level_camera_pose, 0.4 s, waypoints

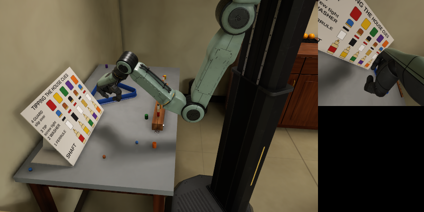R -222 590 945, 8 97 22, -89 -3 46, 12, tips 22 34 128, 24 78 130, 8 53 89, -14 49 79. Base. Camera 767, 0 55 83, 100 -1 0
R444647486508597522411497546012t500500500i500500500m500500500r500500500 B500500500

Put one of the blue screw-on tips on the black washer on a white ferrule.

R422639460506595530405496530012m500500499r500500499
